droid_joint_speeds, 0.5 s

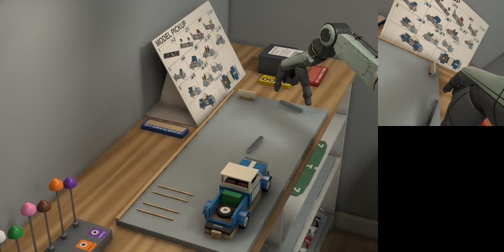R joints 29 3 99 11 -66 -17, 558 -205 69, 1 0 -100, 97 -22 1, 76, tips 19 -9 148, 19 120 150, 8 53 89, -13 48 80. Torso joints 771. Camera -189 1365 937, 51 -70 -50, -81 -59 -2

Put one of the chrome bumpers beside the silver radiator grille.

[0.00, -0.01, -0.16, 0.02, 0.16, -0.04, 0.34, 0.000, 0.000, 0.000, 0.000, 0.000, 0.000, 0.000, 0.000, 0.000, 0.000, 0.000, 0.000, 0.000]
